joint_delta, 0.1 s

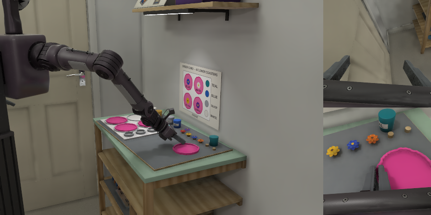R joints 52 91 -100 91 -1 -32 -59, 441 -651 830, 56 -53 -64, -69 -73 0, 6. L joints -15 118 -80 112 61 12 -124, 304 496 918, 78 -23 -58, -53 -73 -42, 110. Torso joints 743. Base. Camera -789 -1325 1389, 81 52 -27, 54 -84 0

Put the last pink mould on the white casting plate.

R504509505510492500496499 L500500500500500500500500 B500500500
